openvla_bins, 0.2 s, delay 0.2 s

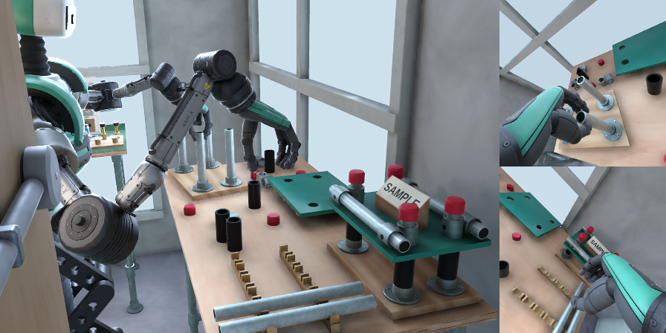R 34 -8 922, 3 95 32, 90 -17 41, 44, tips 15 18 125, 21 77 126, 3 76 126, -13 77 122, -28 79 109. L -156 -95 1473, 3 95 32, -73 24 -64, 18, tips 15 -31 124, 24 -63 125, 6 -65 125, -10 -40 63, -21 -39 57. Base. Camera 566, -3 -95 -32

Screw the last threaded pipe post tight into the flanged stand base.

128 128 128 128 128 128 117 128 128 128 128 128 128 128 128 128 128 128 128 128 128 128 128 128 129 130 203 154 10 128 129 129 128 128 128 128 128 128 128 128 127 128 128 127 128 128 128
